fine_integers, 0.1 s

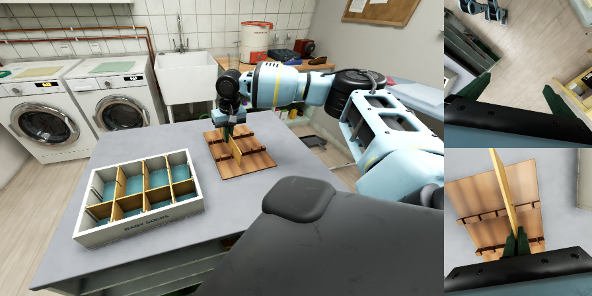R 518 -443 75, 0 -1 -100, 46 89 0, 3. L 356 384 291, 0 0 -100, 0 100 0, 110. Base. Head -46 41. Camera 184 -61 468, 52 -55 -65, -72 -69 0
51835,-44315,7503,7467,30452,-71,293,35639,38434,29114,6,31415,8,11000,0,0,0,-8052,7134

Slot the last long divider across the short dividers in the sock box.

52151,-42624,11203,6131,30747,-67,0,35630,38450,29115,6,31413,6,11000,-3,5,1,-8052,7134
